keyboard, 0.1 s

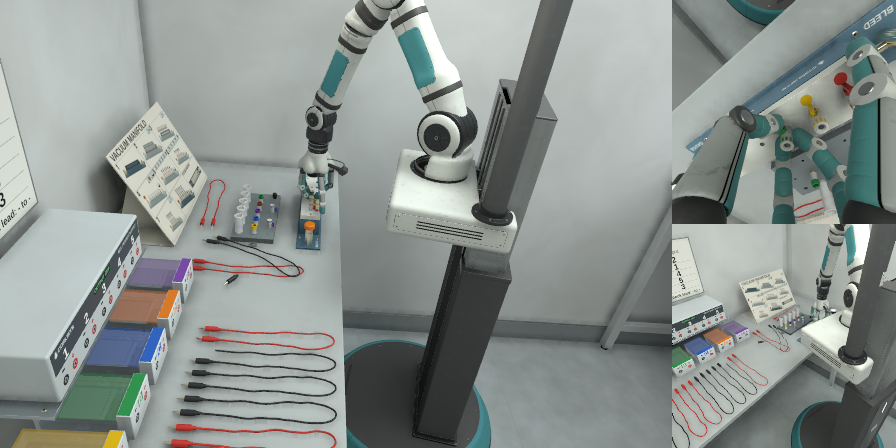R -2 753 1352, -2 100 0, -100 -2 -1, 12, tips 0 -14 145, 90 -29 145, 9 11 144, -8 10 145, -89 -29 145. Base. Camera 843, 5 53 84, 100 -9 0

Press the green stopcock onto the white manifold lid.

> z4
